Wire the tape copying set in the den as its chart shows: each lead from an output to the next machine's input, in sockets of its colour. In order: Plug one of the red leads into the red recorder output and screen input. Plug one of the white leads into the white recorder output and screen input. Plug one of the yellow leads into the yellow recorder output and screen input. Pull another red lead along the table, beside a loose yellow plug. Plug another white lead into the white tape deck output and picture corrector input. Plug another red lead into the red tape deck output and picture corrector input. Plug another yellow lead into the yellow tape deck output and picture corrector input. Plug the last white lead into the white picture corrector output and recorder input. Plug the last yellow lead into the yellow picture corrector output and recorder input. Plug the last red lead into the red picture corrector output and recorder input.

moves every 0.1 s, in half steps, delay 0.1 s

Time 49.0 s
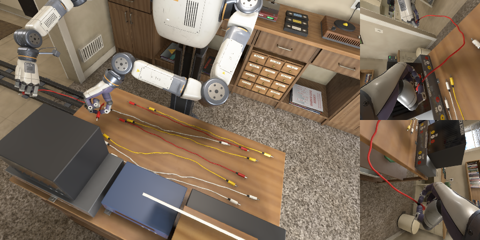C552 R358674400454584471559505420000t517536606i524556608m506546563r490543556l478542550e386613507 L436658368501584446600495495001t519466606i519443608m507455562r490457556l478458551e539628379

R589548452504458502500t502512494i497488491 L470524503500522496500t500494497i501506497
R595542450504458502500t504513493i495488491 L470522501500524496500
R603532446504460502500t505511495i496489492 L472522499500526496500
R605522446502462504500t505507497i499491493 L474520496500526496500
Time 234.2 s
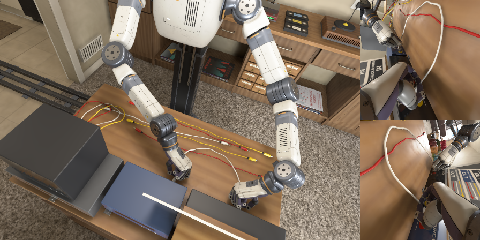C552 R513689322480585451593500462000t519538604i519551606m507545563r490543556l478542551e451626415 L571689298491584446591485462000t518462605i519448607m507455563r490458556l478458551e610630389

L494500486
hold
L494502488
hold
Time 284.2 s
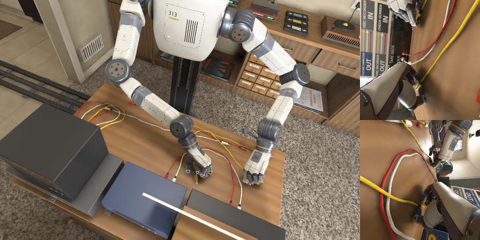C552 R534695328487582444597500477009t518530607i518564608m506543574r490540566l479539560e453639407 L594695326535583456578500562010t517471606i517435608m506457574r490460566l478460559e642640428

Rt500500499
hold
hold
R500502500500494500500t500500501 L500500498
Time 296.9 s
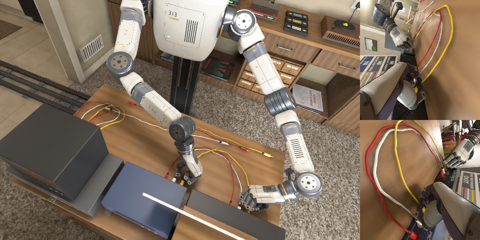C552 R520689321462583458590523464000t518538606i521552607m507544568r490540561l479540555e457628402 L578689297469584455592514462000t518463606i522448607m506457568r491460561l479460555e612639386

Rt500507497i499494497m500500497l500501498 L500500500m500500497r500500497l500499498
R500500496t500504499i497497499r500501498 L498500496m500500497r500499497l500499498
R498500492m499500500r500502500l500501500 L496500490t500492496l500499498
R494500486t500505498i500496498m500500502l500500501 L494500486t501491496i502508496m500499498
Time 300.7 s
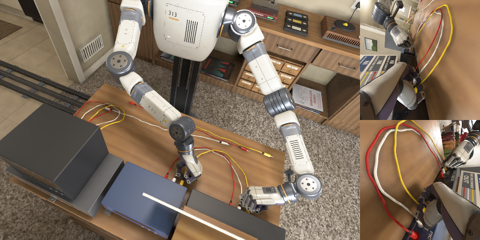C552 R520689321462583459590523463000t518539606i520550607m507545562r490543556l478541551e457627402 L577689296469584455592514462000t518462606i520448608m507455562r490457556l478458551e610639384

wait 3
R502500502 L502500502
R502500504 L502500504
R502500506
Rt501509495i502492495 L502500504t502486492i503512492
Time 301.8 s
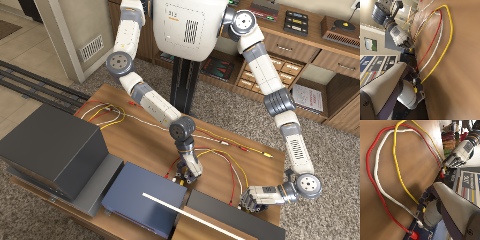C552 R520689321462583459590523463000t518540606i520550608m507545562r490543556l478541551e456627402 L578689296469584455592514462000t518462606i521450608m507455564r490458557l478459552e611639385

Ri503486490m500500501 Lt500495498l500501503
Rt501515491l501500501 Lt501494497m500500503r500501503
Rt501516490i503485489 Li500506496
Rt501514491i503487490m500500501r500500501 Lt501493496
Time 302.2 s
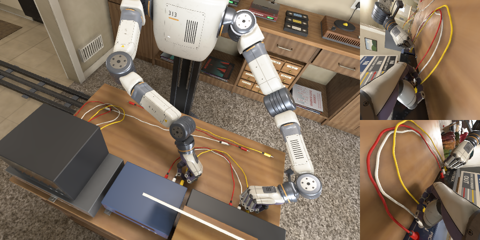C552 R520689322462583459590523463000t518540606i519550607m507545563r490543556l478541551e456628402 L578689297469584455592514462000t517462607i520449608m507456568r490459561l478460555e611639385

Rt500506496i501496496m500498503r500498504l500499501 Lt502492496i502507495r500500499
Rt499496499i499507499m500498508r500498507l501498505 Li502508495m500500499
Rt499493500i498511500m500497508r500498508l501498507 Lt502491495l501500499
Rt499492501i498511500m499500508 Li502508494
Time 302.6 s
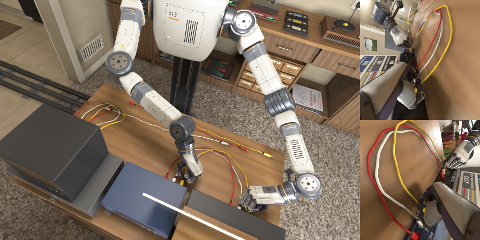C552 R520689322462583459590523463000t518538606i519555607m507543568r490541561l479540554e456628402 L578689297469584455592514462000t517462607i519449608m507456569r490459561l478460555e611639385

Ri499507501m499501504r500499503l500500504 Lr500499499
Rt500498501i500502501m500501502r500500502l500500502 Lt501494497i501505496
Ri500499500m500501501r500500501 Lt501495498i501505497m500500501r500500501l500500501
hold
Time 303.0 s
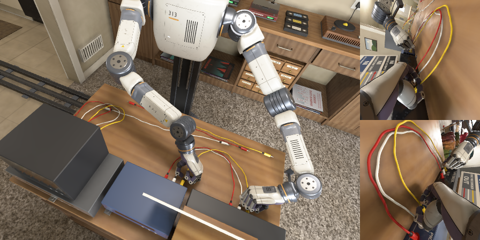C552 R521689322462583459590523464005t517532607i518562608m506543574r490540566l479539560e456628402 L578689297469584455592514462000t517462607i519449608m507456569r490459561l479460555e611639385

hold
Ri500499500 Lt501494497m500500501r500500501
R498500496 Lt501495497
R498498494 Ll500500501
R500498494
hold
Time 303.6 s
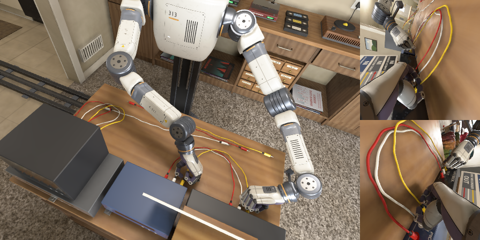C552 R520689321462583459590523464005t517532607i518562608m506544574r490540566l479539560e457628402 L578689297469584455592514462000t517462607i519449608m507456569r490459562l478460556e611639385

hold
hold
Rt500505500i500495500
hold
Ri501495500
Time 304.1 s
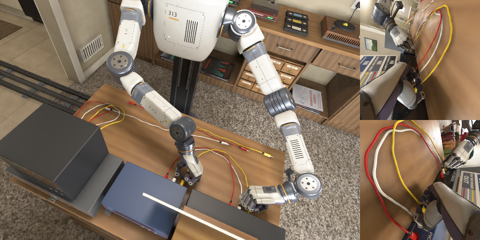C552 R520689321462583459590523464004t517533607i518561608m506544574r490540566l479539560e457627402 L578689297469584455592514462000t517462607i519449608m507456569r490459562l478460556e611639385

Ri501495500
Ri501495500
Rt500497499i500497499
Rt501505496i501493496m500500499r500500499l500500499
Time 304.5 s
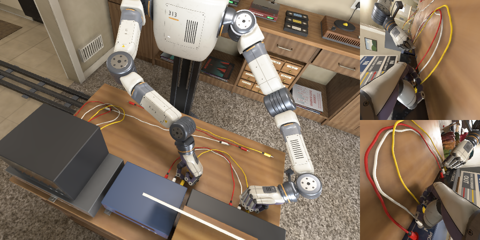C552 R520689321462583459590523464000t517537607i519555609m506544574r490540566l479539560e457627402 L578689297469584455592514462000t517462607i519449608m507456569r490459562l478460556e611639385

Rt501511493i502489493m500500497r500500497l501500497
Rt501508496i501493496
Rm500500497r500500497
Rm500500497r500500497l501500497
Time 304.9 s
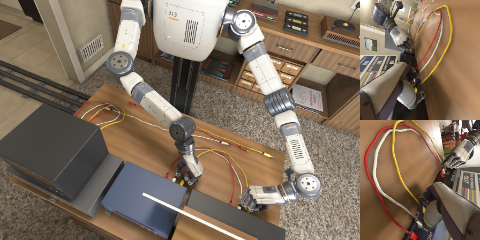C552 R520689321462583459590523463000t518537606i519552607m506544571r490540563l479539557e457627402 L578689297469584455592514462000t517462607i519449608m507456569r490459562l478460556e611639385

Rm500500497
Rt501508496i502493496m500500497r500500497
R500498500m500500497r500500497l500500498
R498498496
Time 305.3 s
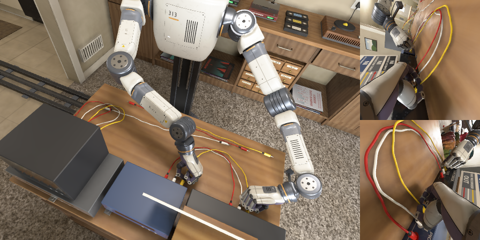C552 R520689321462583459590523463000t518537606i522552607m506544568r490540560l479539554e457627402 L578689297469584455592514462000t517462607i519449608m507456569r490459562l478460556e611639385

R496498492i499493496m500500497r500501497l500500498
R496500488m500500497l500501498
R494500486t500509496i499492495
R492500484t501511495i501490494m500501498r499501499
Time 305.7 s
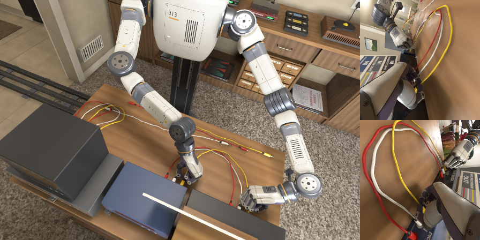C552 R520689320462583459590523464000t518537605i519552607m506544564r490541557l479540552e458627402 L578689297469584455592514462000t517462607i519449609m507456569r490459562l478460556e611639385

R490500484t501513494i502489493l500501499
Rt501514493i502487492r499502499
R488500486t501516491i502486491
Ri503485490l500501500
hold
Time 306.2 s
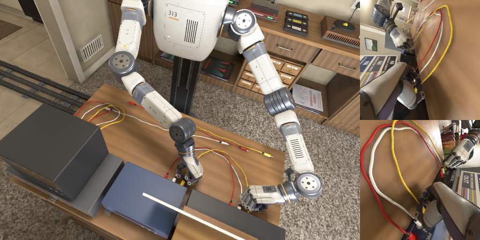C552 R520689320463583459590523464000t518537605i519552607m506545563r490543556l478542551e459627402 L578689297469584455592514462000t517462607i519449609m507456569r490459562l478460556e611639385

hold
hold
R488500484
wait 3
R484498484
R484498482
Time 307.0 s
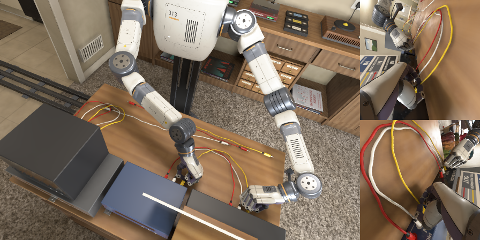C552 R521689319463583459590523464000t518537605i519552606m506545563r490543556l478542551e459627402 L578689297469584455592514462000t517462607i519449609m507456569r490459562l478460556e611639385

R484500480
hold
hold
hold
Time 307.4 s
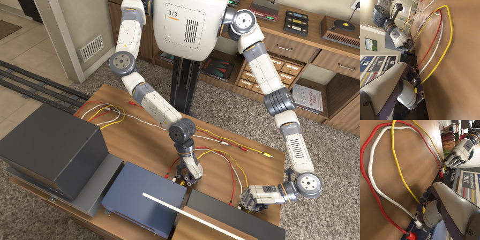C552 R520689319463583459591523464000t519537604i519551606m506545563r490543556l478542551e459627402 L578689297469584455592514462000t517462607i519449609m507456569r490459562l478460556e611639385

R488500492
R492498502
R496500508
R500500510
hold
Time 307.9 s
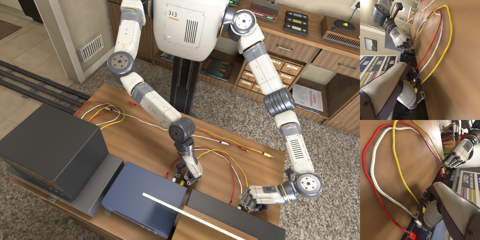C552 R520689320462583458590523464000t518538605i519552607m506545563r490543556l478542551e457628402 L578689297469584455592514462000t517462607i519449608m507456569r490459562l478460556e611639385

Rt501512494i502489493
R502500504t501510495i502491494m500501499r500501499
Rt501511494i502489493
Rt501513493i502487492
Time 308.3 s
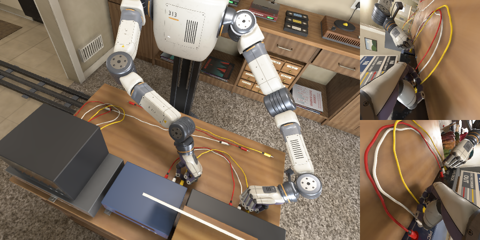C552 R520689321462583459590523463000t518538606i519552607m506546562r490543556l478542551e457628402 L578689297469584455592514462000t517462607i519449608m507456569r490459562l478460556e611639385

R502500502t501512494i502489493m500499501r500500501 L500500500t501496498i501504497m500500501r500500501
R500500500t500505497i500497497m500499505r500498503l500500502 Lt501500498i500498498m499500502r500500502l501500501
R500500498t500497500i499506499m500497508r500499505l501497505 L500500498t501504500i499492499m499501503l501501503
Rt500495500i499509500m500499507r500498505l501497507 Lt501505500i499491500m500501503r500500502
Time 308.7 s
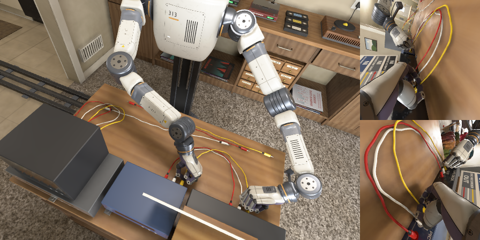C552 R520689320462583459590523464000t518538606i519554608m506544566r490542558l478541553e457628402 L578689296469584455592514462000t517463606i519446608m506457571r490459564l479460558e610639385

Rt500494501i499509500r500499504l501498506 Lt501505500i499492500m500500502r500500502l500500502
Rm500500502 Lt500503500i499493500m500499502l500500501
Rt500499500i500502500m500500502r500500502 Lt500501500r500501501
Rm500500502r500500502l500500501 Li499495501
